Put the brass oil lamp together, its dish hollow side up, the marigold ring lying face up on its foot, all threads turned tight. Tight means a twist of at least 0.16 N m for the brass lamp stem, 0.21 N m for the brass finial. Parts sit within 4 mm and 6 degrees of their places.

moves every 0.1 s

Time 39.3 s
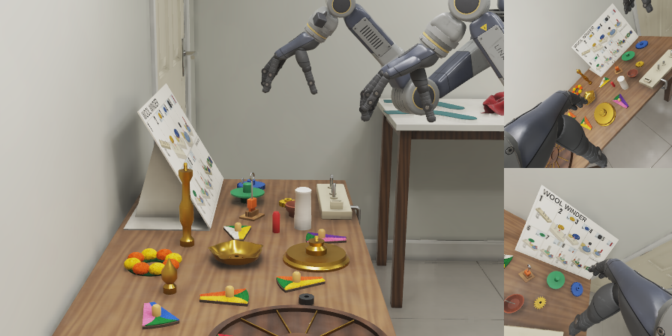C515 R522569701500600500404500526096t515488623i521606624m504606625r487607622l472604602e599574707 L568566599501600500596499473096t515512623i521394624m504394625r487393622l472396602e632574561

R501499501 L501499501
B502503503
B506510510
B511521519
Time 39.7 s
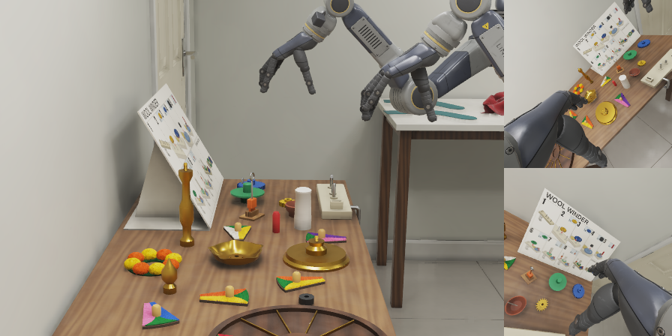C515 R519569697500600500403500524096t515488623i521606624m504606625r487607622l472604602e597574705 L568566596500600499597499475096t515512623i521394624m504394625r487393622l472396602e632574559

B516532528
B521541536
B525547542
B527553547
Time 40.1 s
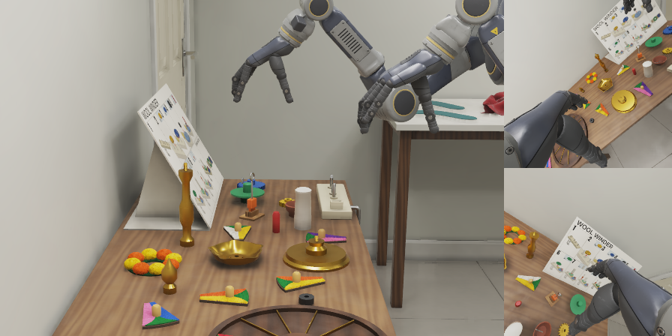C515 R503569663500600500401500513096t515488623i521606624m504606625r487607622l472604602e581574683 L563567568501600500599499487096t515512623i521394624m504394625r487393622l472396602e632574542

B528556550
B529558551
R503499500 B528557551
L502499501 B527554549
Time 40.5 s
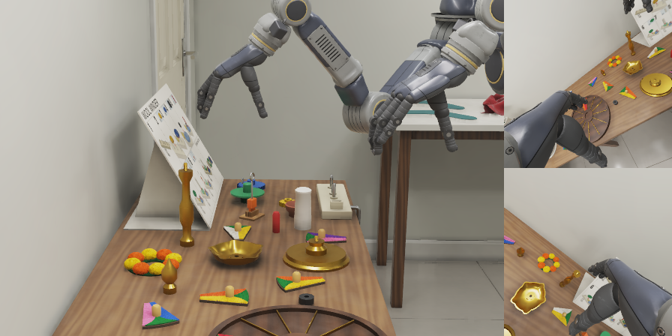C515 R489570615500600501400500497096t515488623i521606624m504606625r487607622l472604602e563574648 L563567531501600500600499502096t515512623i521394624m504394625r487393622l472396602e635574516

B525549544
B522542538
B517534531
B513525523
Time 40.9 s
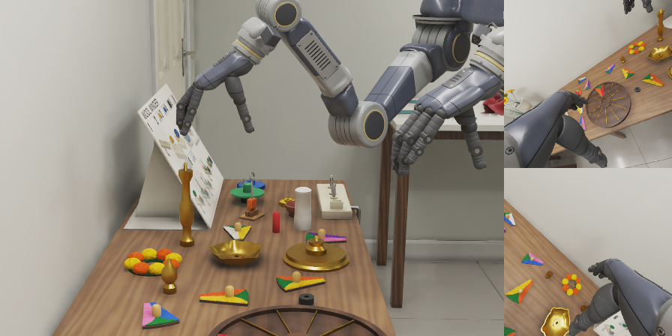C515 R483570581500600501401500487096t515488623i521606624m504606625r487607622l472604602e553574620 L566567505501600500599499513096t515512623i521394624m504394625r487393622l472396602e640574497

B508515513
hold
hold
hold
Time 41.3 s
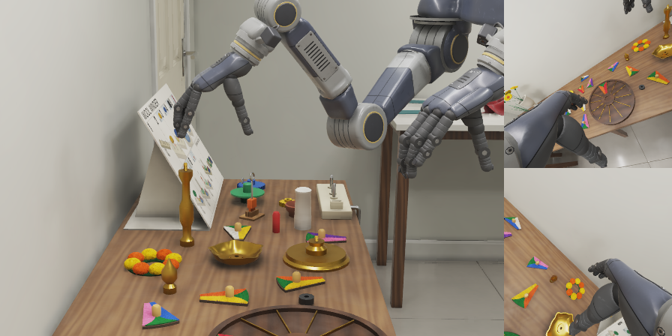C515 R483569578500600500401500485096t515488623i521606624m504606625r487607622l472604602e551574614 L567566503501600500599499514096t515512623i521394624m504394625r487393622l472396602e641574494

hold
hold
hold
hold
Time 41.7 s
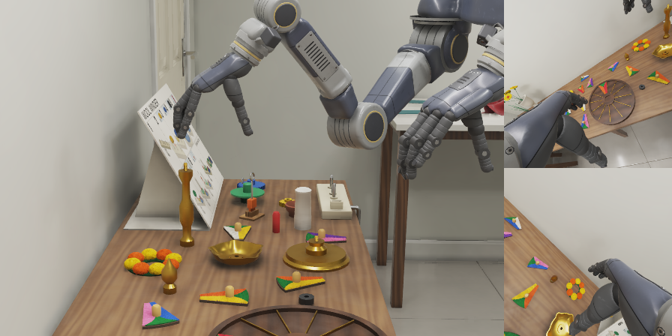C515 R483570577500600501401500485096t515488623i521606624m504606625r487607622l472604602e551574614 L567567502501600500599499515096t515512623i521394624m504394625r487393622l472396602e641574494

hold
hold
hold
Ri500501500
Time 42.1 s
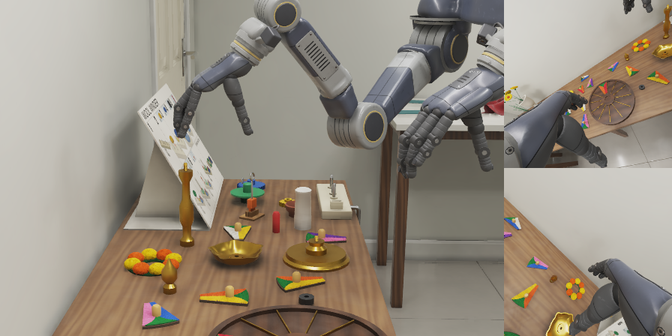C515 R483569577500600500401500485096t515488623i521606624m504606625r487607622l472604602e551574614 L567566503501600500599499515096t515512623i521394624m504394625r487393622l472396602e641574494

Rt500495498i500506497m500503498r500501500
Rt497487494i500512494m500510495r500506497l500503498
Rt500481488i500519488m500516489r500511493l500507495
Rt501481486i500520486m500517488r500519487l498515488
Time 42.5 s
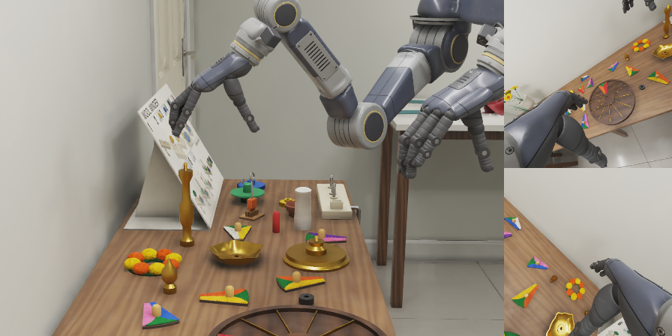C515 R483569577500600500401500485096t514473616i521619618m504618618r487614617l472608600e551574614 L567566503501600500599499515096t515512623i521394624m504394625r487393622l472396602e641574494

Rt500488489i500515487m500511491r500515489l498516485
Rt498494493m500510492
Rt499498497r500507494
Rt501499499m500504497l499504496
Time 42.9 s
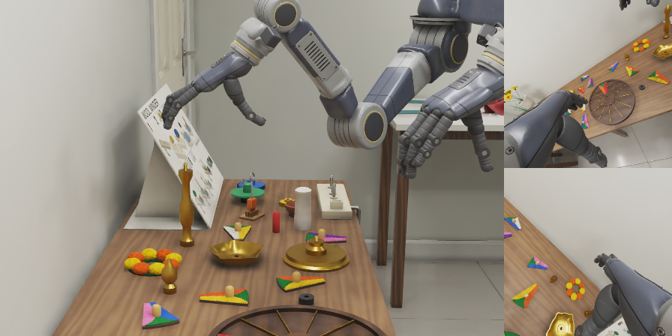C515 R483569577500600500401500485096t514464606i521630608m504630608r487629607l471620589e551574614 L567566503501600500599499515096t515512623i521394624m504394625r487393622l472396602e641574494

R500501501t502504504i500493506m500493506r500495504l501495505
R498505502t501511510i500487510m500488510r500488509
R494511505t500512509m500488509l501495505
R488520507500499500500t500506504i500497501m500499499r500495504
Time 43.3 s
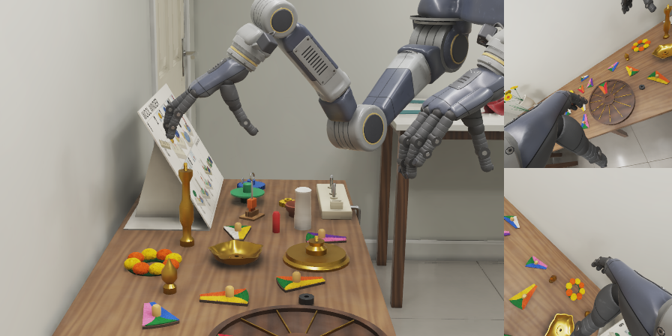C515 R481573578500600500401500485096t515474615i521618617m504619618r487619614l472615594e551575615 L567566503501600500599499515096t515512623i521394624m504394625r487393622l472396602e641574494

R482529508t500496497i500501499m500501499
R479536510500498500500t500497499i500499501m500499502r500500501
R477539511t500499500m500497503
R476540511499499500500t500503502m500497503
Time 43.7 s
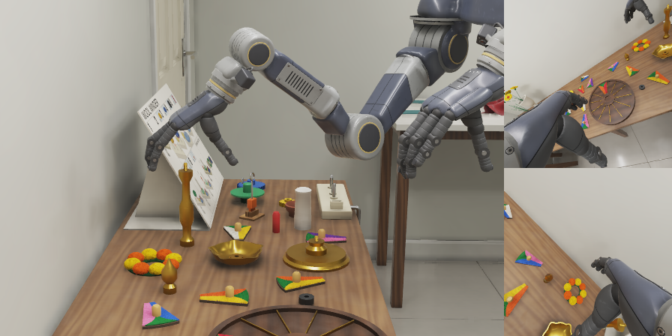C515 R471589582500600501402501483096t515472614i521617617m504619618r487619615l472615594e551581620 L567566503501600500599499515096t515512623i521394624m504394625r487393622l472396602e641574494

R476539511499499501500t500504502r500499500
R476539511500498501500t500505502i500497501m500497501
R477539511t500515506i500491503m500494501
R477539511499499500500t500501501i500501500m500500499
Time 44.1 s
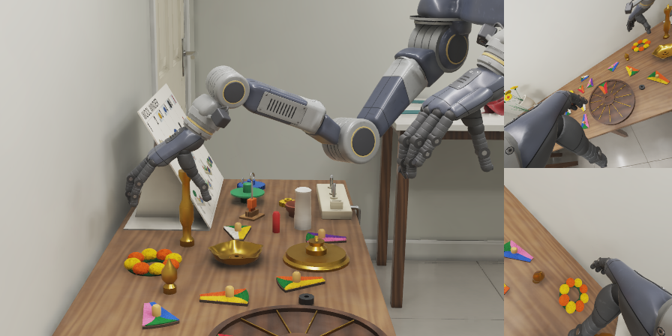C515 R460607586501600501402501480096t515482619i521612619m504615619r487618615l472615594e550584625 L567566503501600500599499515096t515512623i521394624m504394625r487393622l472396602e641574494

R478538511499498501500i500503499m500502500
R482535509
R488530506500499501500m500501500
R494521503
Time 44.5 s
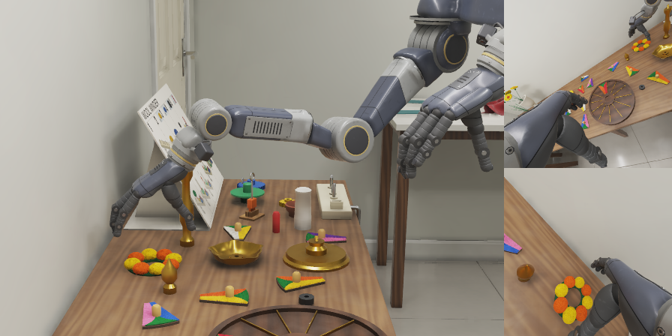C515 R453622589500600500402500478096t515477617i521617618m504618619r487618615l472615594e548585629 L567566503501600500599499515096t515512623i521394624m504394625r487393622l472396602e641574494

R499512502
R501505501
hold
hold
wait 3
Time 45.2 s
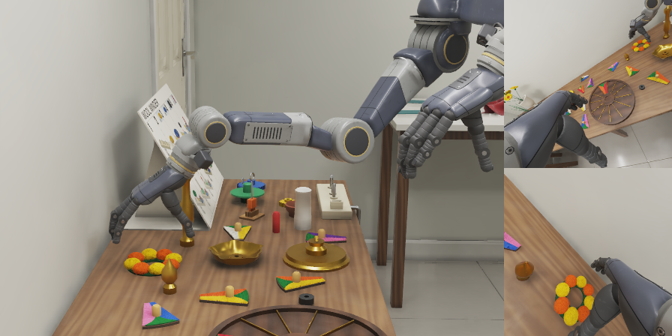C515 R452624589500600500402500478096t515477617i521617618m504617619r487618615l472615594e548585629 L567566503501600500599499515096t515512623i521394624m504394625r487393622l472396602e641574494

R502498502
hold
hold
hold
R500505501
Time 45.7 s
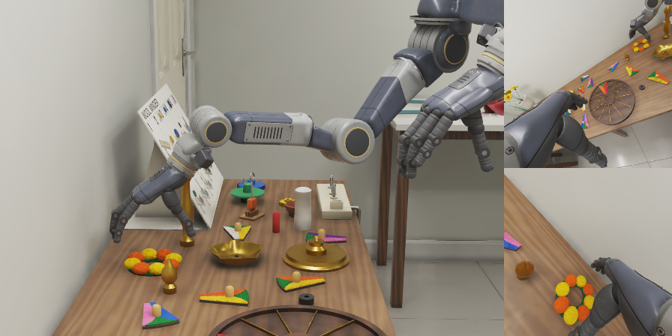C515 R453624590500600500402500478096t515477617i521617618m504617619r487618615l472615594e548586629 L567566503501600500599499515096t515512623i521394624m504394625r487393622l472396602e641574494

R500513500
R500519500
R501522501
R501520501
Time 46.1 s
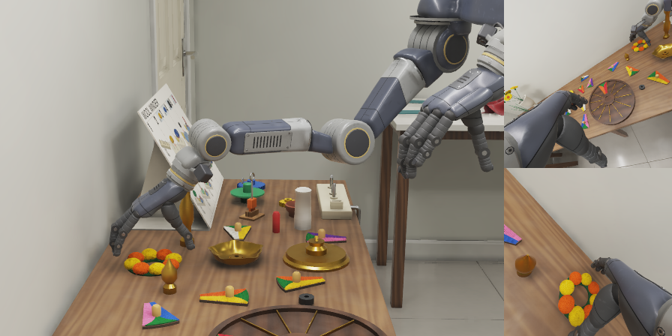C515 R452632589500600500402500478096t515477617i521617618m504617619r487618615l472615594e548586630 L567566503501600500599499515096t515512623i521394624m504394625r487393622l472396602e641574494

R500515501
R500507501499500500500
hold
hold
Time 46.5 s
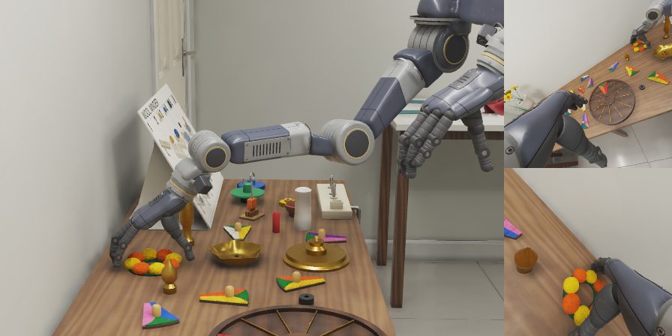C515 R452636589500600500402500478096t515477617i521617618m504617619r487618615l472615594e548586630 L567566503501600500599499515096t515512623i521394624m504394625r487393622l472396602e641574494

Rt500502501i500496503m500496503r500496503l500496503
Rt500505503i500495503m500495503r500495503l500495504
Ri500494503m500495503r500495503l500495504
Ri500494504m500495503r500495503l500495504
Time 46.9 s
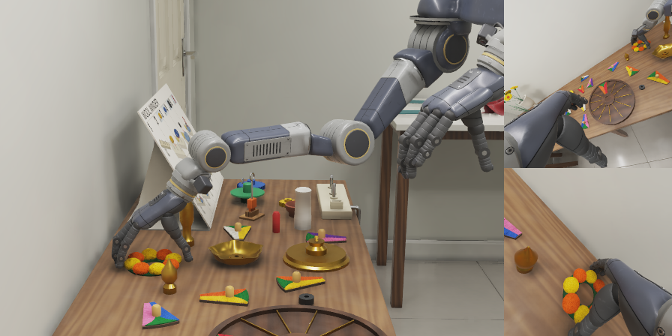C515 R452636589500600500402500478096t515481620i521611621m504613622r488613618l472610598e548586630 L567566503501600500599499515096t515512623i521394624m504394625r487393622l472396602e641574494

Rm500495503r500495503l500495503
Rt500504502i500495503m500495503r500495503l500495503
Rt500506503i500492503m500495502r500495502l500495503
Ri500493502m500495501r500495501
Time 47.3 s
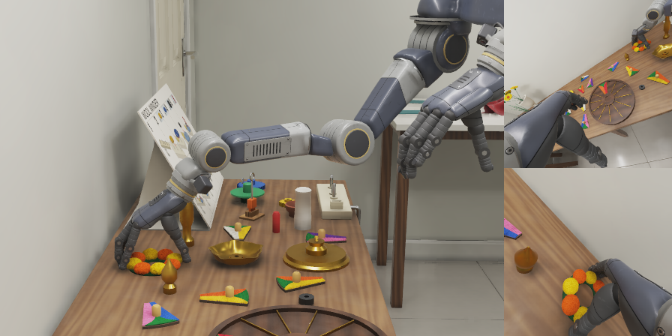C515 R452636589500600500402500478096t515485622i521605624m504607625r488607621l472604602e548586630 L567566503501600500599499515096t515512623i521394624m504394625r487393622l472396602e641574494

Rt500506502i500499500m500495500r500495500
R501500501t501502500m500495500r500495500
Rt501503501i500497501m500499500r500493500l500499501
Rt500507502i500493502m500498501l501495503
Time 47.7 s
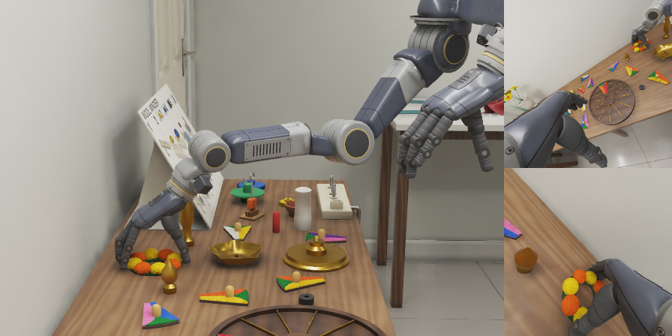C515 R452636589500600500402500478096t515485622i521604625m504604625r488600621l472603603e548586630 L567566503501600500599499515096t515512623i521394624m504394625r487393622l472396602e641574494

Rt499512504i500491503m500497501
Rt499515504m500496501
Rt499515504
hold
hold
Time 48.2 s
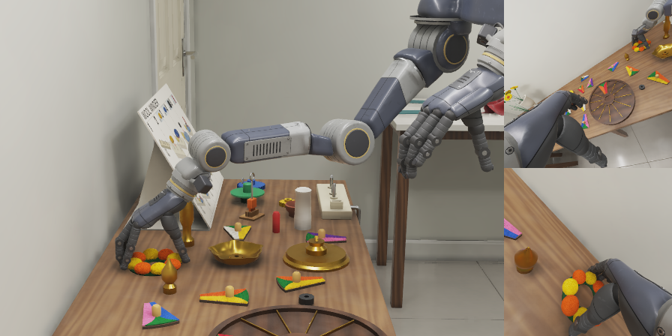C515 R452636589500600500402500478096t515486622i521603625m504604625r487599621l473598606e548586630 L567566503501600500599499515096t515512623i521394624m504394625r487393622l472396602e641574494

R501494501500498500500
R502487501500497500500
R504478502500496500500
R510472502500494500500
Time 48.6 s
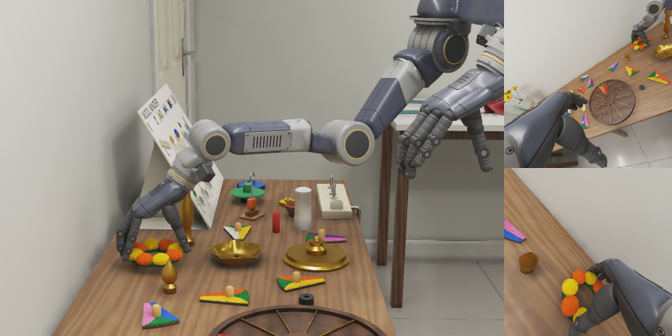C515 R453629589500600500404500473096t515486622i521603625m504604625r487599621l473598606e548587630 L567566503501600500599499515096t515512623i521394624m504394625r487393622l472396602e641574494

R522472503500492500500
R534476505500491500500
R543480506500491500500
R548483507500491500500
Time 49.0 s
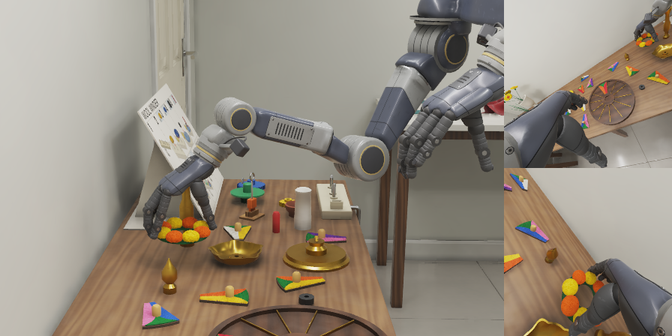C515 R469619591499600500408499461096t515486622i521603625m504604625r487599621l473598606e556595632 L567566503501600500599499515096t515512623i521394624m504394625r487393622l472396602e641574494

R550485507500491499500
R550486507500491499500
R551488507500490499500
R552490507500490499500
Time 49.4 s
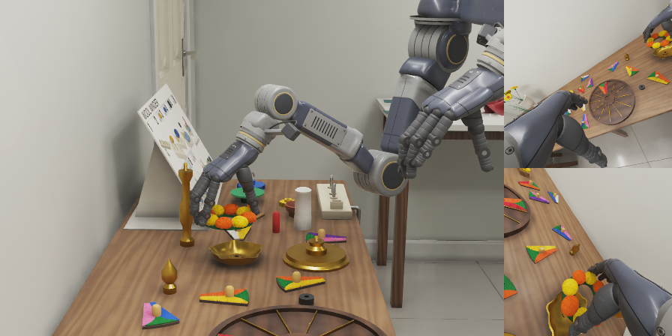C515 R491613594499600500415499448096t515486622i521603625m504604625r487599621l473598606e568605637 L567566503501600500599499515096t515512623i521394624m504394625r487393622l472396602e641574494

R552492507501490499500e525514509
R552495507501490499500
R552498507500491499500
R552499507500491499500
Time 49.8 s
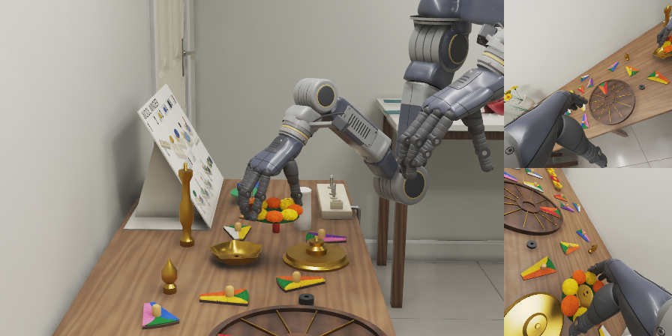C515 R513612596499600500423500437096t515486622i521603625m504604625r487599621l473598606e580611643 L567566503501600500599499515096t515512623i521394624m504394625r487393622l472396602e641574494

R550500506500491499500i499493501m501496500r501497501
R547501506500491499500
R536506505500492499500
R523512503500494499500
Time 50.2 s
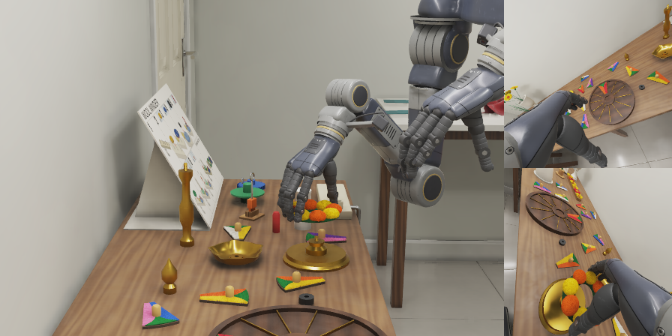C515 R531613598500600500431500427096t515486622i521603625m504604625r488599622l473598606e591615651 L567566503501600500599499515096t515512623i521394624m504394625r487393622l472396602e641574494

R511515502500496499500t500513504r500498500
R503513501500497500500
R500508502
hold
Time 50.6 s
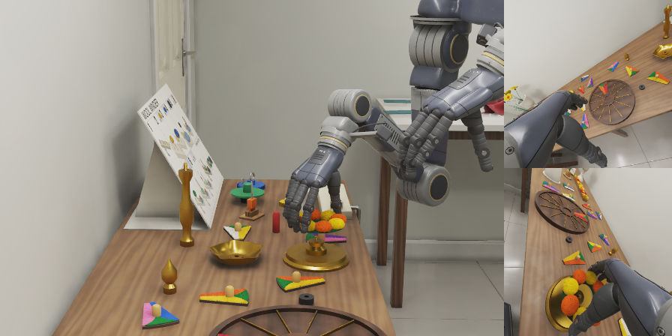C515 R532618599500600500434500425096t515486622i521603624m504604625r488599621l473598606e595615655 L567566503501600500599499515096t515512623i521394624m504394625r487393622l472396602e641574494

R501500501
hold
hold
R500504501
R499510501
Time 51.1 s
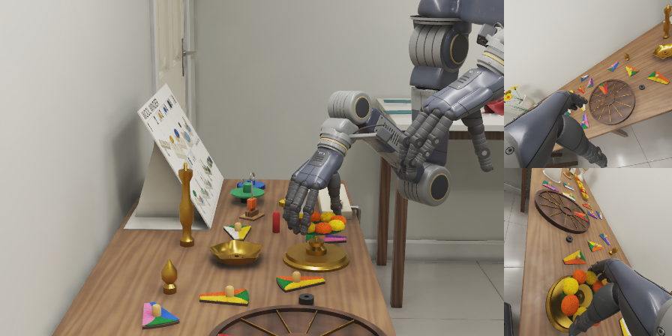C515 R532619598500600500434500425096t515486622i521603624m504604625r488599621l473598606e595615655 L567566503501600500599499515096t515512623i521394624m504394625r487393622l472396602e641574494

R499516500
R499519500
R500519501
R500517501
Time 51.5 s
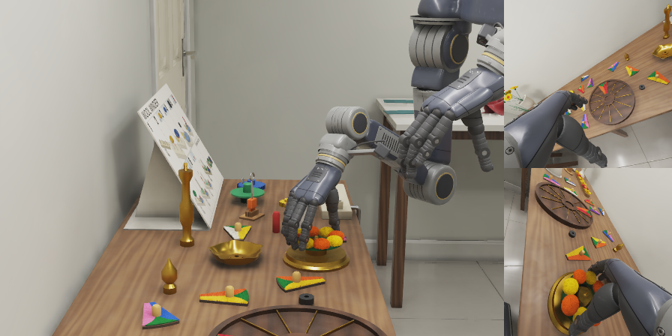C515 R532628598500600500434500425096t515486622i521603624m504604625r488599621l473598606e599616659 L567566503501600500599499515096t515512623i521394624m504394625r487393622l472396602e641574494

R501515501
R501511501
R501506501
hold
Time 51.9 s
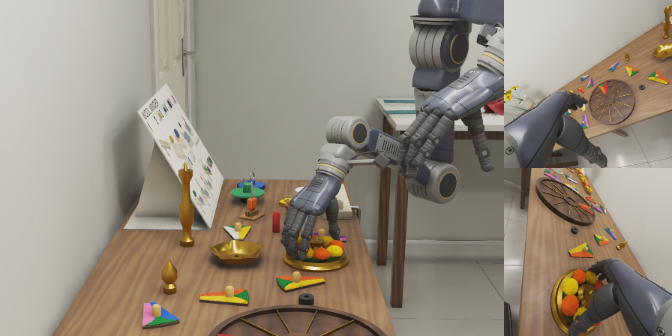C515 R532632598500600500434500425096t515486622i521603625m504604625r488599621l473598606e601616661 L567566503501600500599499515096t515512623i521394624m504394625r487393622l472396602e641574494

hold
Rt499506502i499497501m500498500r501499500
Rt501500500i500501500m500500501r500500501
R500499501500499500500t500498499i500502500m500502500r500502500l500501499
R500498501t500497499i500502500m500503500r500503500l500503499
R501494501t499495497i500503499m500504498r500504500l500504498
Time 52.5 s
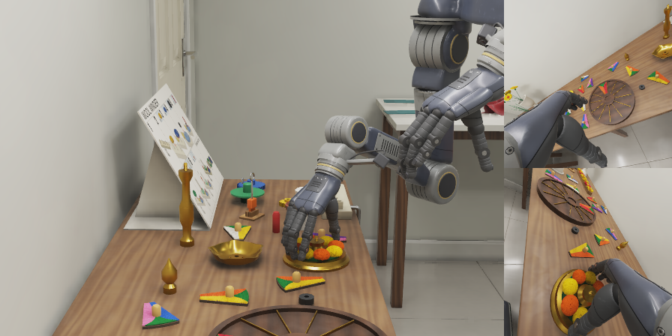C515 R532631598500600501435501424096t515483621i521606624m504606625r488602622l473598605e601616660 L567566503501600500599499515096t515512623i521394624m504394625r487393622l472396602e641574494

R501487501499501500500t500493496i500508496m500508496r500512497l499511494
R501478501t499492495i500509495m500511494r500516493l500514491
R500472501t497496497i500508495
R500475501t499498498i500507495m500505497l500507495
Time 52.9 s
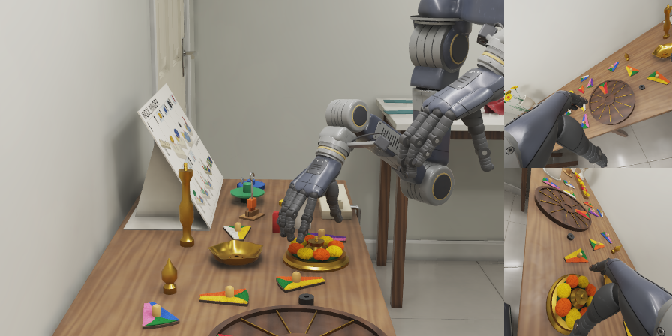C515 R531621598500600500434500425096t513475617i521611622m504617619r488617615l473612597e597616657 L567566503501600500599499515096t515512623i521394624m504394625r487393622l472396602e641574494

R501482501i500507495l499504497
R501491501t502500500
Rt502500500
hold
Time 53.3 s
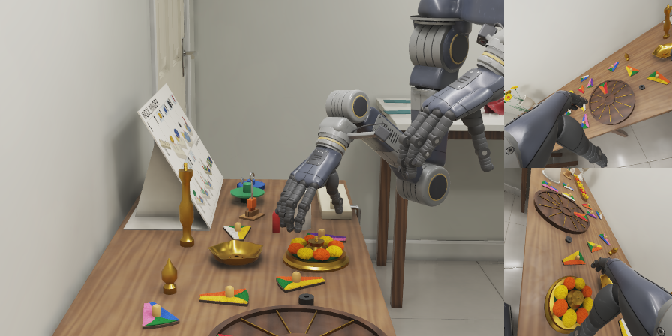C515 R532618598500600500434500425096t515476617i521617618m504618619r488618615l472615595e594615655 L567566503501600500599499515096t515512623i521394624m504394625r487393622l472396602e641574494

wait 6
Rt500501500
Rt500503501i501497502m500498501r500491503l500499501
Rt500507504i502493505m501494503r500457502l501479511
Rt502509505i502488506m502491505r501428477l505444507
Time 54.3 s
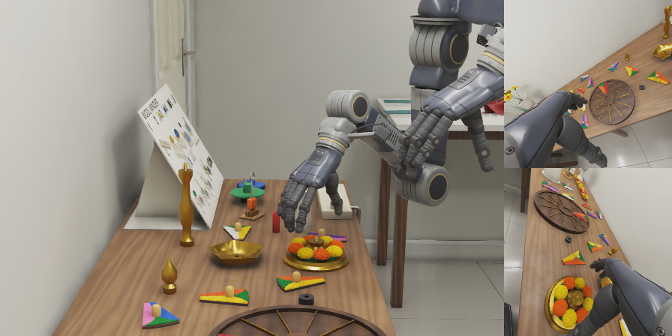C515 R532618598501600500434500425096t515480619i523613620m505614621r488592619l472603602e594615655 L567566503501600500599499515096t515512623i521394624m504394625r487393622l472396602e641574494

Rt501509505i502490505m502491505r502436456l507428479
Rt499506503i501495503r502464452l505448457
Rr501490474l502478461
Rr501498489l500497480
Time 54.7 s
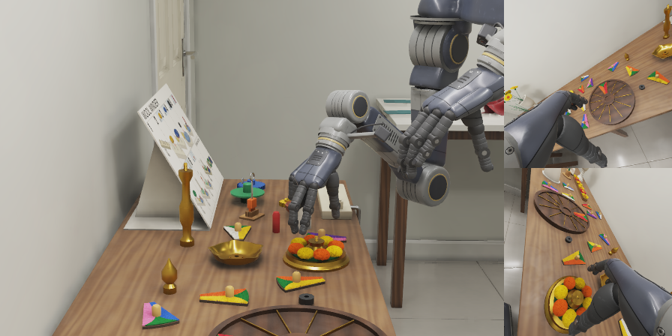C515 R532618598501600500434500425096t515488623i524605624m506607625r490540570l478539565e594615655 L567566503501600500599499515096t515512623i521394624m504394625r487393622l472396602e641574494

Rm500499501r500500495l501500493
R498498502t500508502i500492501m500490501l501500496
R493495503t500512501i500488500m500487500
R484491506i500490500m500488500
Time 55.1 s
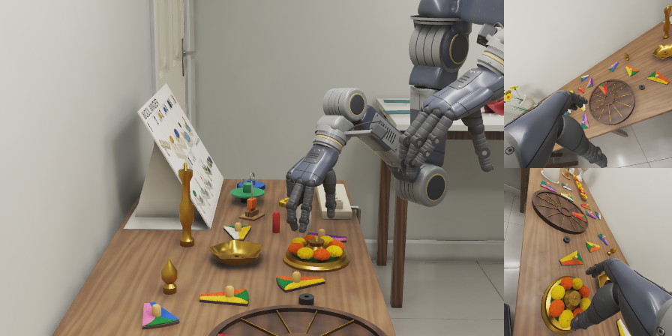C515 R529617599501600500434500425084t515497625i523594627m506597625r490540566l479539560e593615654 L567566503501600500599499515096t515512623i521394624m504394625r487393622l472396602e641574494

R474485510t500511500m500488500
R466480513t500511500i500493499m500488500
R461477514t500513500i500489500m500488500
R459475515t500512500i500489500m500489500
